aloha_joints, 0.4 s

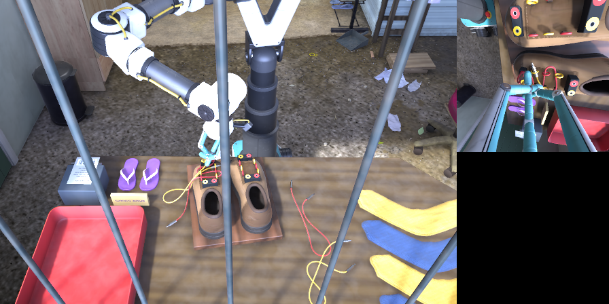R joints 93 52 -104 101 -94 91 -98, 457 -264 921, -11 -20 -97, 85 -53 1, 39, tips 0 19 190, -32 -3 184, 16 -21 188. Torso joints 398. Base. Camera 1298 -305 1835, -69 8 -72, 14 99 -2
[1.621, 0.905, -1.816, 1.769, -1.646, 1.582, -1.712, 0.22, 0.000, 0.019, 0.190, -0.032, -0.003, 0.184, 0.016, -0.021, 0.188, 0.398, 0.000, 0.000, 0.000]

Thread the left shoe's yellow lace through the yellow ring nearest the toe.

[1.621, 0.905, -1.816, 1.769, -1.645, 1.582, -1.712, 0.00, 0.000, -0.002, 0.200, 0.002, 0.002, 0.200, -0.002, 0.001, 0.200, 0.398, 0.000, 0.000, 0.000]
